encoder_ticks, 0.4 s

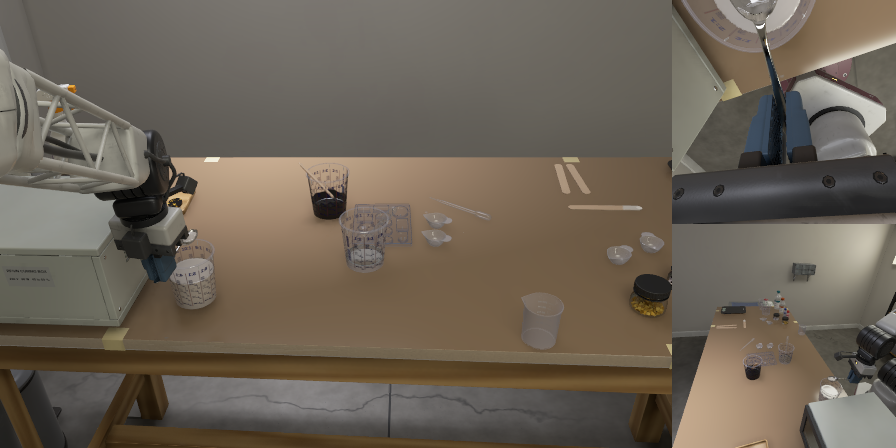R joints -55 -47 44 124 -3 54 21, 236 293 130, 9 6 -99, 58 -82 0, 8. Camera -41 -513 681, 53 67 -52, 77 -64 -5
1427,1512,2551,3454,2019,2661,2284,8

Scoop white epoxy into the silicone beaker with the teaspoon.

1543,1488,2550,3464,2038,2671,2137,0
